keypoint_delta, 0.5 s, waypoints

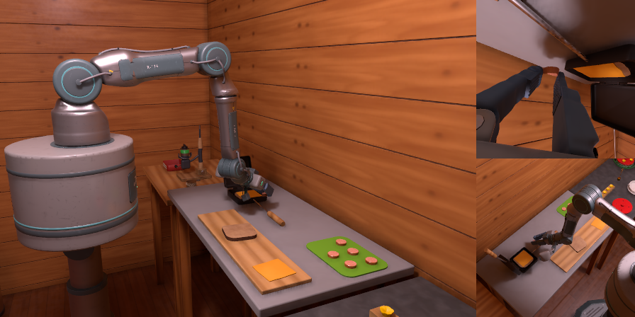R 100 497 1451, 50 56 66, -78 -4 62, 24. Base. Camera 568, 0 24 97, 100 0 0

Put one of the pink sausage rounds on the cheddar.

R468514596459500534456500512
